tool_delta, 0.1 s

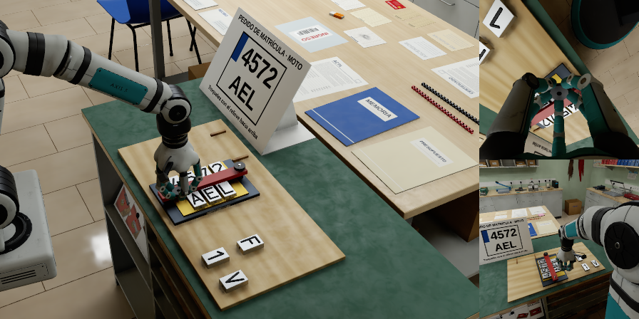R -137 1026 1180, 1 100 0, -41 1 91, 26, tips 0 -21 146, 19 -7 146, 12 17 146, -13 17 146, -19 -6 146. Base. Camera 1990, 1 62 79, 100 -1 0

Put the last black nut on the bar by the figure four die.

R505524498500500453485t500512493i485506491m490486491r509485491l515505491 B500500500
